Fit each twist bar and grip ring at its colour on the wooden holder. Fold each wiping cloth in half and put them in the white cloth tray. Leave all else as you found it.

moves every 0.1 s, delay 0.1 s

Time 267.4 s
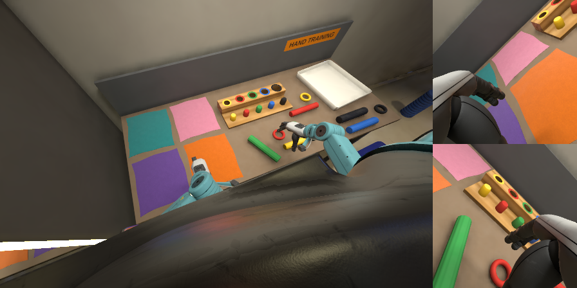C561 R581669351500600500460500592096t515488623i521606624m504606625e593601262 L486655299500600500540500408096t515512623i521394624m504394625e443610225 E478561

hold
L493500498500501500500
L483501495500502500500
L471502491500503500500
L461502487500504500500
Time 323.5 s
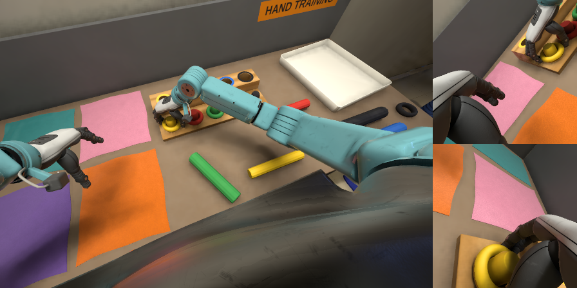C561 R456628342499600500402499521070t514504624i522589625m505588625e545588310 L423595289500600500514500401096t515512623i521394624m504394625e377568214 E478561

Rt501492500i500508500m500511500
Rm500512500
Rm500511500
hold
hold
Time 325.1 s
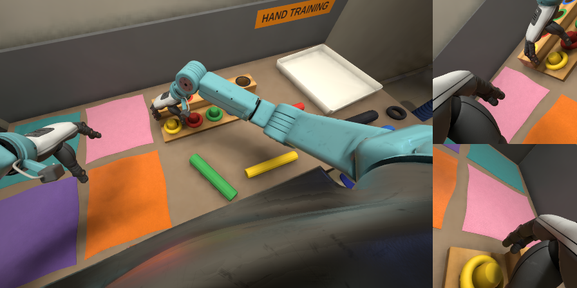C561 R455625345499600500402499521086t515496624i522597626m504598625e543588311 L421593291500600500514500401096t515512623i521394624m504394625e378572217 E478561

R500483500e497479493 L500483500e506486497
R500489499e496482493 L500489500e506489495
Re497492495 Le505496496
hold
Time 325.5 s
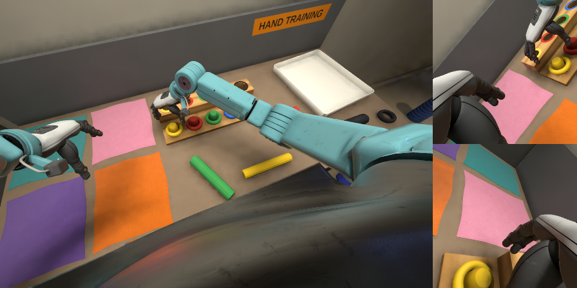C561 R454628347500600500402500521086t515496624i522597626m504598625e541588311 L420595294500600500514500401096t515512623i521394624m504394625e380575218 E478561

hold
hold
L500499500
R504499499500501500500t500506500i500496500m500495500
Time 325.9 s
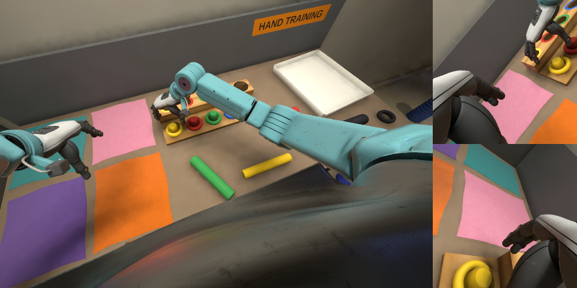C561 R454628347500600500402500521086t515496624i522597626m504598625e540588310 L420595294500600500514500401096t515512623i521394624m504394625e381575217 E478561

R513500495501504499500t500511500i500490500m500490500
R525501491501508499500t500503500i500499500m500499500
R535501486502511499500t500507500i499496500m500498500
R541500484502513498500t500504500i500497500m500496500
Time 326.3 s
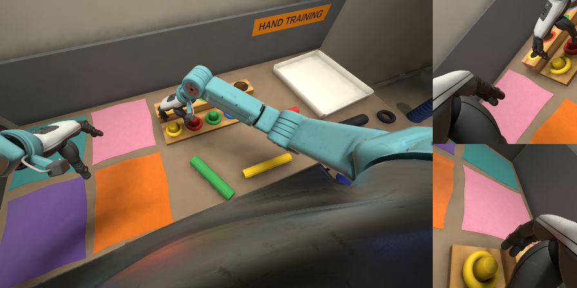C561 R459628345500600501404500527072t515504624i522590626m504591625e547590309 L420595294500600500514500401096t515512623i521394624m504394625e381575217 E478561

R543501483502514497500t500505500i500496500m500495500
R543501483502515498500i500496500m500495500
R543501483503514498500t500504500i500498500m500499500
R544501483503514497500t500501500i500500499m500499500
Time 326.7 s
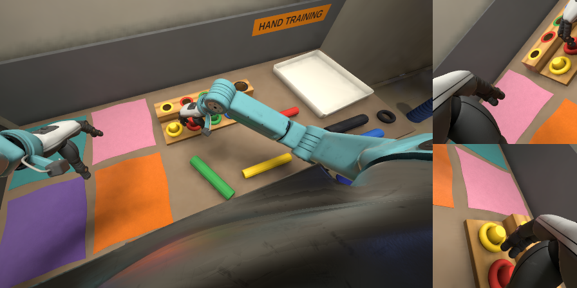C561 R480629338503600505412501548065t515508624i521587626m504587625e564597301 L420595294500600500514500401096t515512623i521394624m504394625e381575217 E478561

R544501483502514497500t500502500i500499500m500499500
R543501483502514497500t500499500m500498500
R543502483502514497500
R543502484502514498500i500499500
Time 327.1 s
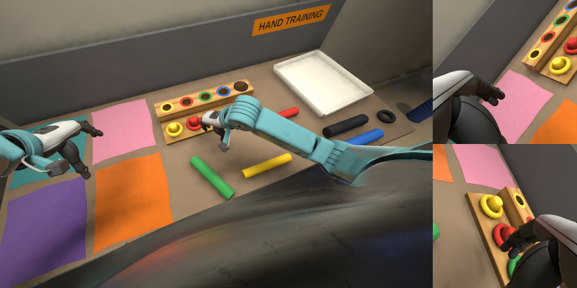C561 R499629331508599508424501565062t515509624i521586625m504586625e579598292 L420595294500600500514500401096t515512623i521394624m504394625e381575217 E478561

R544502483503514498500
R543503482502514497500
R542505481502513497500
R541507481501513498500
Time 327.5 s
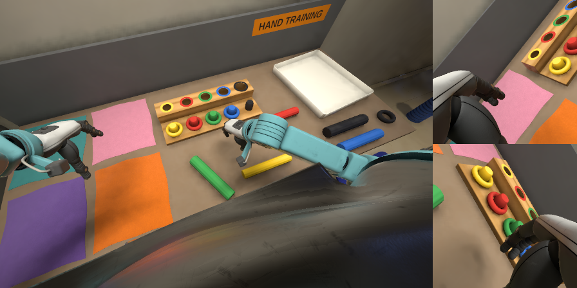C561 R518630324512599509439500579062t515508624i521585625m504585625e594596281 L420595294500600500514500401096t515512623i521394624m504394625e381575217 E478561

R540510479501512499500
R539513477500511499500
R538515476500511499500
R533517479500510499500
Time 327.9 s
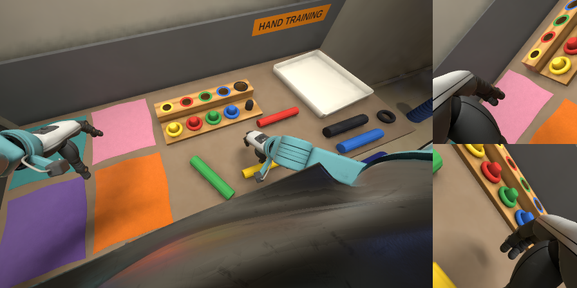C561 R535634315515599508454500589062t515508624i521585625m504585625e608589269 L420595294500600500514500401096t515512623i521394624m504394625e381575217 E478561

R524521483500506500500
R515524489500503500500
R507523493500502499500
R502518496e497504496
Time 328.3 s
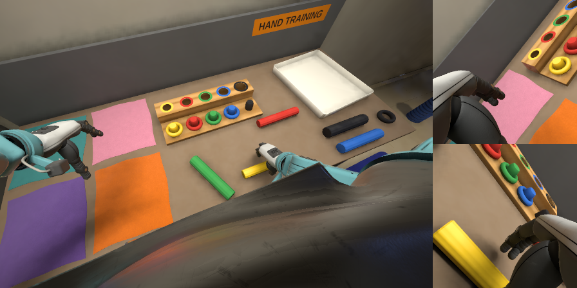C561 R544643309516599507461500592062t515508624i521585625m504585625e615582259 L420595294500600500514500401096t515512623i521394624m504394625e381575217 E478561

R500512498
R500507500
R500504500
hold
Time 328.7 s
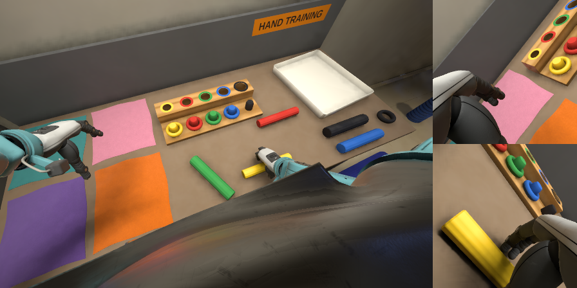C561 R545648308516598507462500592062t515508624i521585625m504585625e614584258 L420595294500600500514500401096t515512623i521394624m504394625e381575217 E478561

hold
Rt500502500i500498500m500498500
Rt500508500i500493500m500493500
Rt500512500i500488500m500488500
Rt500512500i500488500m500488500
Rt500510500i500488500m500488500
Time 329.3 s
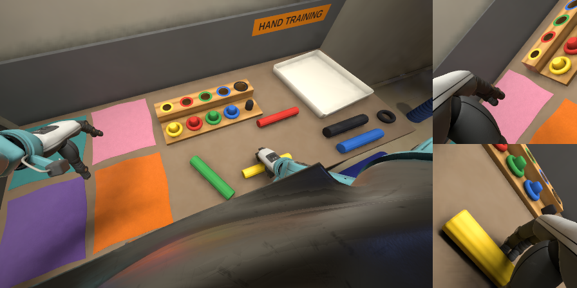C561 R545648308516598507462500592049t515515624i521579626m504579625e614584258 L420595294500600500514500401096t515512623i521394624m504394625e381575217 E478561

Rt500509500m500490500
Rt500508500i500494500m500495500
Rt500502499i500497499m500500499
Rt501511496i500491497m501497497
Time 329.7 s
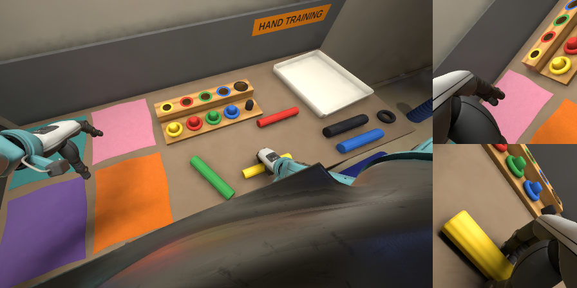C561 R545648308516598507462500592030t515524625i521569626m504569626e614584258 L420595294500600500514500401096t515512623i521394624m504394625e381575217 E478561

Rt502521493i499485495m501493497
Rt502523493i499485495m500492497
Rt502523493i499484495m500491498
Rt502523493i499484495
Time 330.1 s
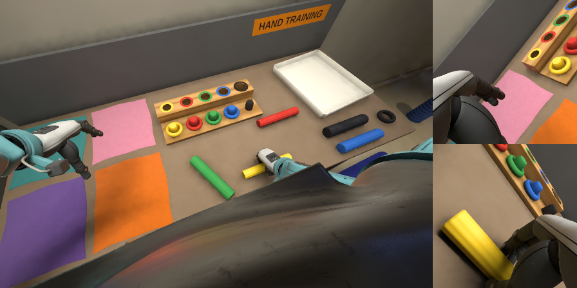C561 R545648308516598507462500592028t516525624i521567625m504568624e614584258 L420595294500600500514500401096t515512623i521394624m504394625e381575217 E478561

hold
hold
R498491506
R494481513500500501500
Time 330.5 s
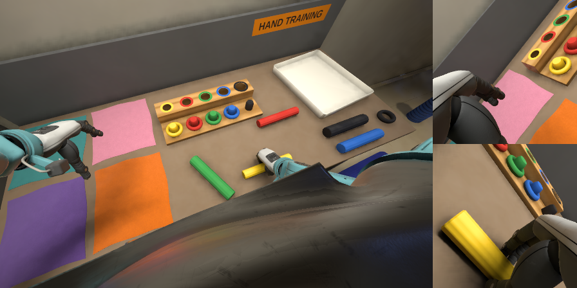C561 R545648308516598506462500592027t515525624i520567625m504568625e614584258 L420595294500600500514500401096t515512623i521394624m504394625e381575217 E478561

R490473520500501503500
R486470524500502505500
R482472524500504509500
R479476522501505513500
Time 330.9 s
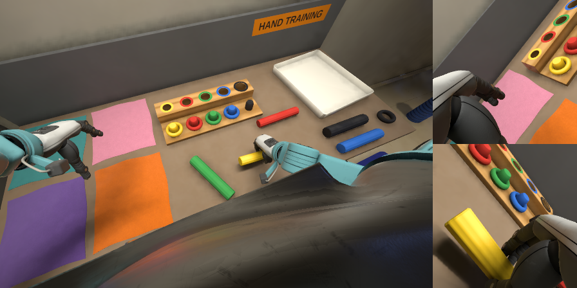C561 R539637317511599506464498593027t516525624i520567625m504567625e612585264 L420595294500600500514500401096t515512623i521394624m504394625e381575217 E478561

R479478521501506515500
R479479521501506515500
R479479521501506515500
R479480520501506515500e489509509
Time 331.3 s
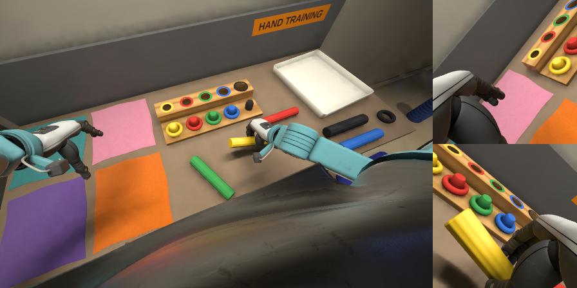C561 R529628326490599507473491596027t516525624i520567625m504567625e608589268 L420595294500600500514500401096t515512623i521394624m504394625e381575217 E478561

R479480520501506515500
R479481520501506515500
R478482519501506515500
R477483519501506515500
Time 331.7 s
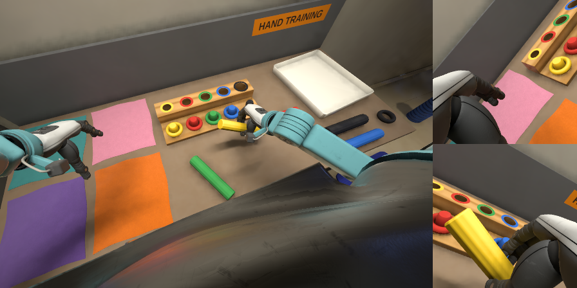C561 R520621333471595509483486598027t516525624i520567625m504567625e602594271 L420595294500600500514500401096t515512623i521394624m504394625e381575217 E478561

R476485518501506515500
R476487516501506515500
R475490515501506515500
R474491515501506514500
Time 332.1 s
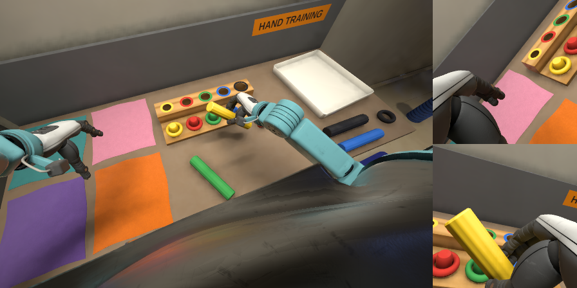C561 R508613341450585513497483599027t516525624i520567625m504567625e592600272 L420595294500600500514500401096t515512623i521394624m504394625e381575217 E478561

R472492514501506514500
R471493514501506515500
R471495513501506515500
R471495512501506515500
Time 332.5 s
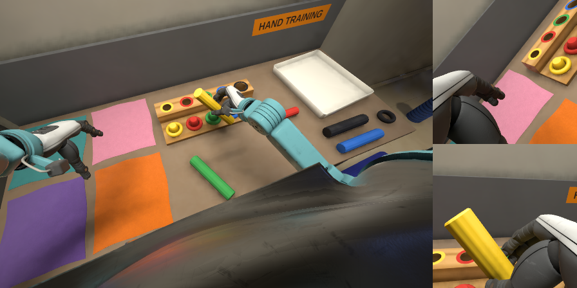C561 R495610348434573518509483598027t516525624i520567625m504567625e579606271 L420595294500600500514500401096t515512623i521394624m504394625e381575217 E478561

R471495512501506515500
R471495513501506515500e472505501
R471495513501506515500e478502507
R471495513501506515500e479500509
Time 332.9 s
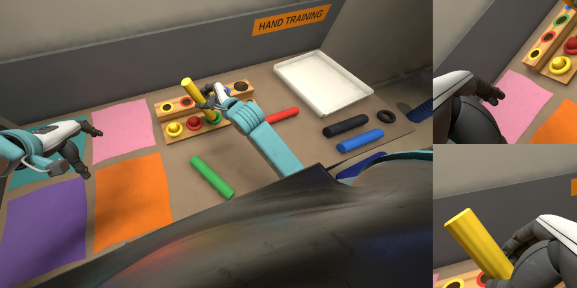C561 R482607353422557525521486597027t516525624i520567625m504567625e566610270 L420595294500600500514500401096t515512623i521394624m504394625e381575217 E478561

R470495513500506515500e477500508
R470495512500506515500e475499507
R470495513501506515500e473499506
R471495513501506515500e470498505
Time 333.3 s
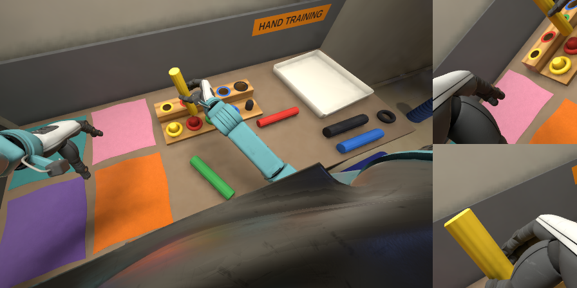C561 R470605358414541532531491595027t515525624i520567625m504567625e556610273 L420595294500600500514500401096t515512623i521394624m504394625e381575217 E478561

R470496513501506514500e467496504
R468497513500506513500e465494505
R468500514500504510500e468492510
R470504514500502506500e474490515
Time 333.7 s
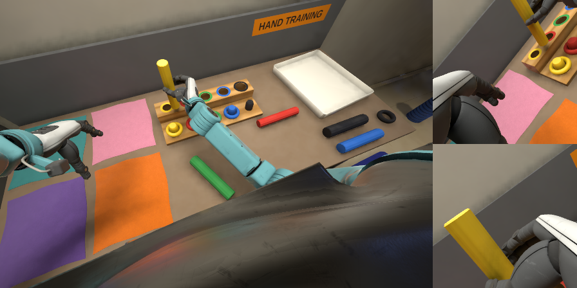C561 R455603365411520540541499591027t515525624i520567625m504567625e542608275 L420595294500600500514500401096t515512623i521394624m504394625e381575217 E478561

R476505511e483490516
R483505508e490492515
R492503504t501524493i500485496e496496509
Re499499503
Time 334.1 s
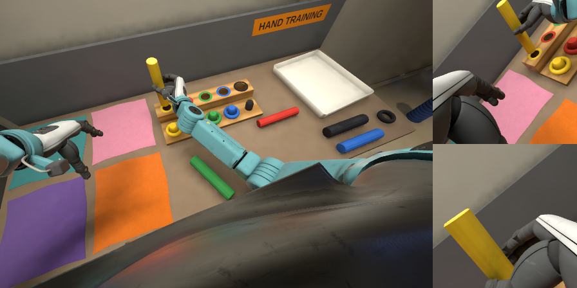C561 R445605369410517541542500591027t515525624i520567625m504567625e533604281 L420595294500600500514500401096t515512623i521394624m504394625e381575217 E478561

hold
hold
hold
hold
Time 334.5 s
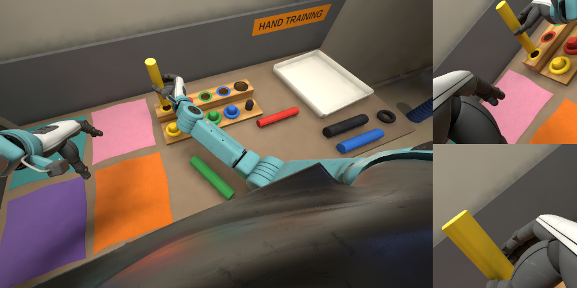C561 R445605369410517541542500591027t514525624i521566625m504568625e533604281 L420595294500600500514500401096t515512623i521394624m504394625e381575217 E478561

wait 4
R499503500499500499500e501499504
R498506501498500498500e503498508
R498507501497500498500e503497509
R499507501497500498500t504524492e503497508
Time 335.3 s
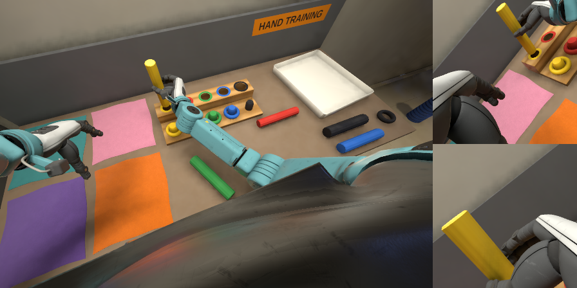C561 R445607369411520541542501591027t514525624i521566625m504568625e534604283 L420595294500600500514500401096t515512623i521394624m504394625e381575217 E478561

Re502498505
R500501500499500499500
hold
hold
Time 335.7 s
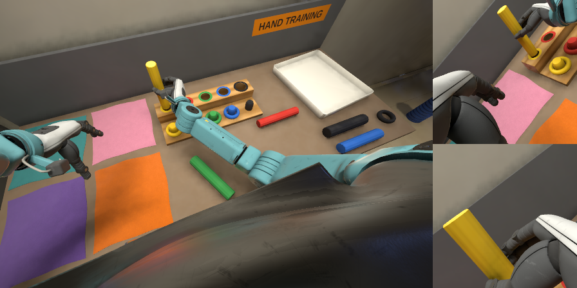C561 R445609370411522540542503591027t515525624i521567625m504568625e535603285 L420595294500600500514500401096t515512623i521394624m504394625e381575217 E478561

hold
R500500500501500500500
R500501500502500499500e503500504
R500502500e504499506
R500503500e503499506
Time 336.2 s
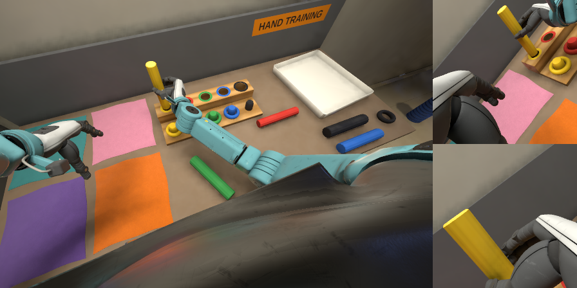C561 R445609370411522540542501591027t515525624i521567625m504568625e535603286 L420595294500600500514500401096t515512623i521394624m504394625e381575217 E478561

R500504500e501499503
R500505500e500500501
R500505500e501500501
R500505499e502499503
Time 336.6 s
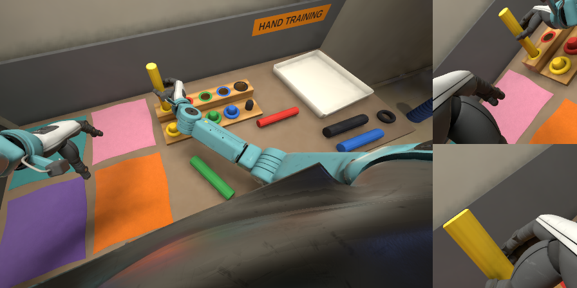C561 R445611370411523541542501591027t515525624i521567625m504568625e536602287 L420595294500600500514500401096t515512623i521394624m504394625e381575217 E478561

R500505500e502498504
R500505500e502499504
R500505500e501500503
R500505500e500500501
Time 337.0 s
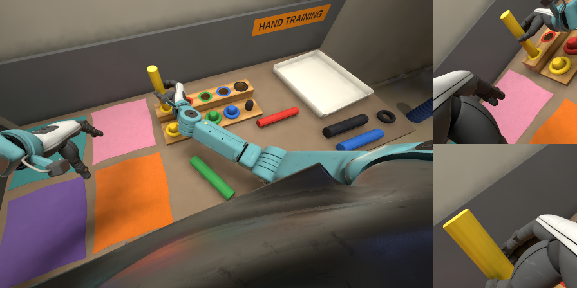C561 R444613370411523541542501591027t515525624i521567625m504568625e537602288 L420595294500600500514500401096t515512623i521394624m504394625e381575217 E478561

R500505500
R500505499
R500506499
R500505500
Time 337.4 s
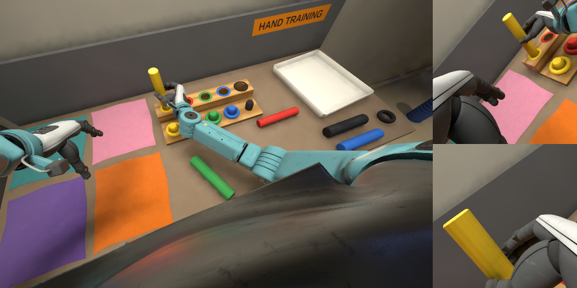C561 R445615370411523541542501591027t515525624i521567625m504568625e536602288 L420595294500600500514500401096t515512623i521394624m504394625e381575217 E478561

R500505500
R500505500
R500505500
R500505500
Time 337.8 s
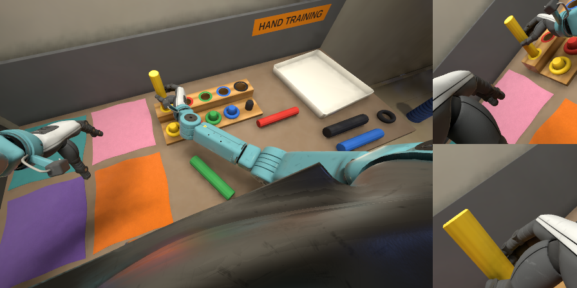C561 R444617370411523540542501591027t515525624i521567625m504568625e536602288 L420595294500600500514500401096t515512623i521394624m504394625e381575217 E478561

R500505500
R501505500
R500505500
R500505500
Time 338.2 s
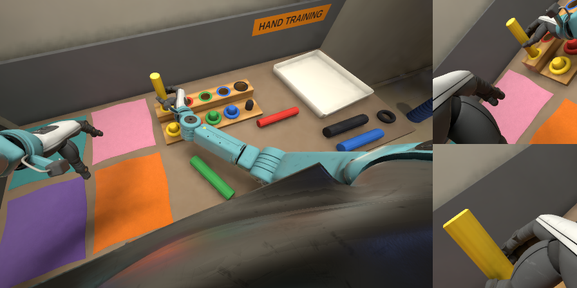C561 R445620370411523541542501591027t515525624i521567625m504568625e535602288 L420595294500600500514500401096t515512623i521394624m504394625e381575217 E478561

R500505500e500499503
R500504500e501498505
R500503500e501499503
R500503500500500499500e500500501
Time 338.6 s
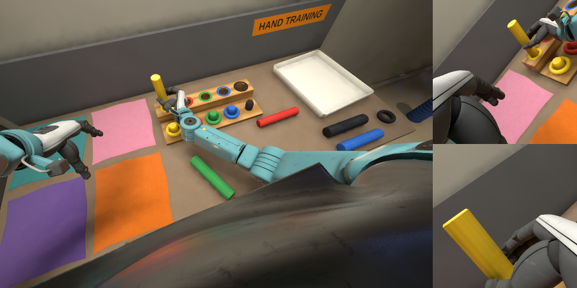C561 R444622370411522541542501591027t516525624i521567625m504568625e535602289 L420595294500600500514500401096t515512623i521394624m504394625e381575217 E478561

R501503500
R500500500500500500500
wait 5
Rt501518495i500489497m500494498
R501501500t500506499i500496499m500498499
Rt500499500i500501500m500501500
Rt500499500m500501500
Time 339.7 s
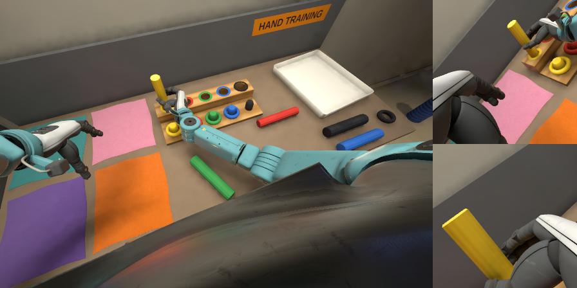C561 R445622370411522541542500591029t516524624i521567625m504568625e535602289 L420595294500600500514500401096t515512623i521394624m504394625e381575217 E478561

Rt500499500i500502500m500502500
Rt500499500i500502500m500502500
R500500500t500495500i500506500m500506500
Rt499489500i500511500m500511500
Rt499485500i500515500m500515500
Ri500513500m500512500
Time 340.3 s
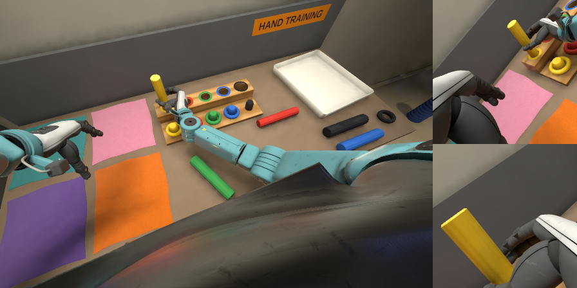C561 R445622370411522541542500591047t516516624i521577625m504578625e535602289 L420595294500600500514500401096t515512623i521394624m504394625e381575217 E478561

hold
hold
hold
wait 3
R509497496
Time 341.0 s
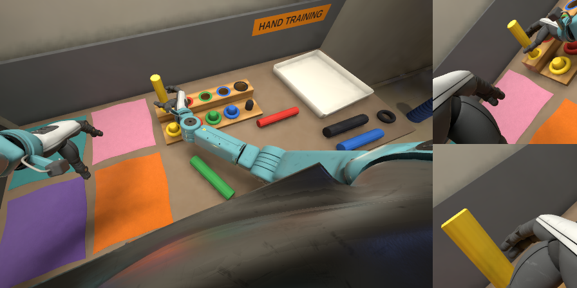C561 R445622370411522541542500591066t515506624i521587625m504587625e535602289 L420595294500600500514500401096t515512623i521394624m504394625e381575217 E478561

R520494491
R532492486500500499500
R539491485500499497500
R541494490500497492500e551502503
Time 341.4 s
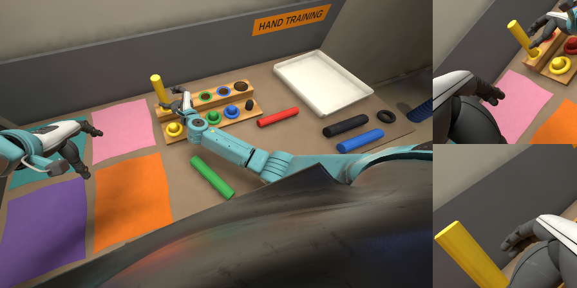C561 R452620366412523541542500591066t515506624i521587625m504587625e544605286 L420595294500600500514500401096t515512623i521394624m504394625e381575217 E478561

R540498496500494487500
R538502499499492484500
R537503500499492483500
R537502501500493484500
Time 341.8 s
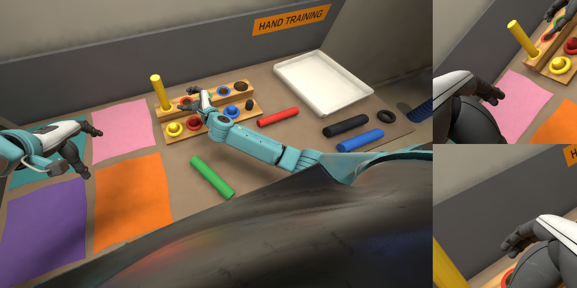C561 R470619363414538534535494594066t515506624i521587625m504587625e566603289 L420595294500600500514500401096t515512623i521394624m504394625e381575217 E478561

R537502501500493484500e542474519
R537502501499493484500
R537502501499493483500
R537503501499492484500
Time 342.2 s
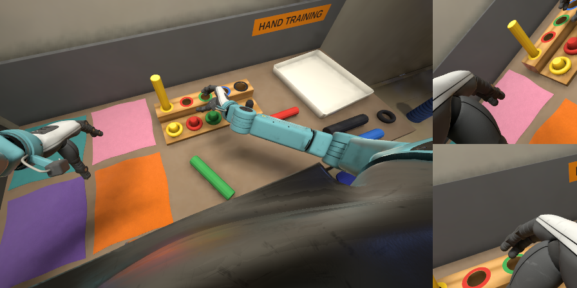C561 R486621364423558526523487597066t515506624i521587625m504587625e584593297 L420595294500600500514500401096t515512623i521394624m504394625e381575217 E478561

R537503501499492484500
R536503501499493484500
R536502501499493484500
R536502501500493484500e523467507
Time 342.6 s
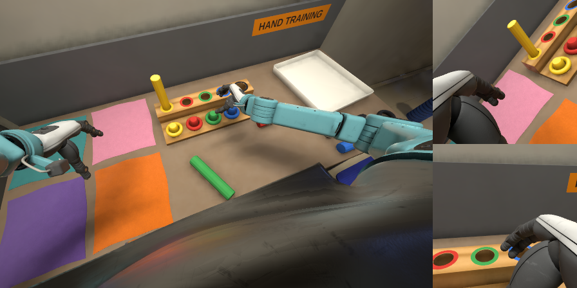C561 R500622364434573519510484598066t515506624i521587625m504587625e597581302 L420595294500600500514500401096t515512623i521394624m504394625e381575217 E478561

R536503500500493483500
R536503500499493483500
R536504500499493484500
R536504501499493484500
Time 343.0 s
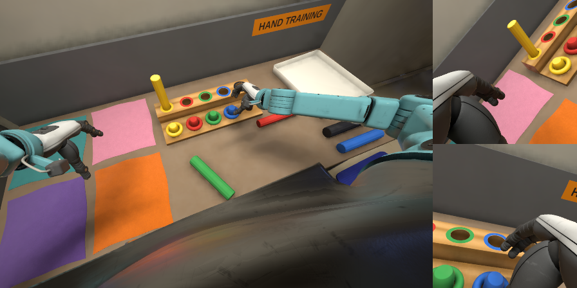C561 R518624364455588512494483598066t515506624i521587625m504587625e606568304 L420595294500600500514500401096t515512623i521394624m504394625e381575217 E478561

R535503501499493484500
R535503500499493484500
R535504500499493484500
R536504500499493483500
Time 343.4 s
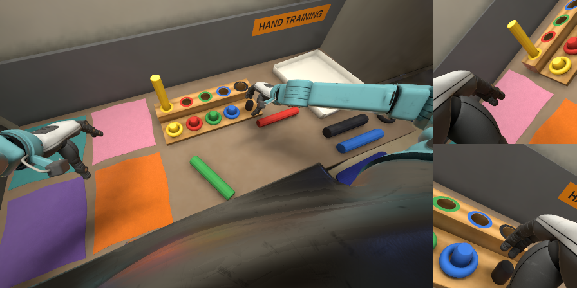C561 R534626364476597508481487597066t515506624i521587625m504587625e611559303 L420595294500600500514500401096t515512623i521394624m504394625e381575217 E478561

R536504500499493483500
R536504500499493483500
R535506500500493484500
R533513500500493486500
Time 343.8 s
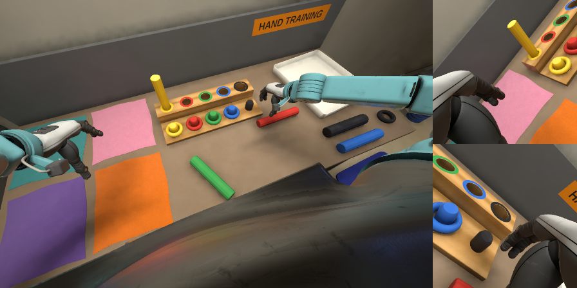C561 R551628365499600506468494595066t515506624i521587625m504587625e615553301 L420595294500600500514500401096t515512623i521394624m504394625e381575217 E478561

R529521500499495488500
R520529501499497492500
R510532502
R505528502
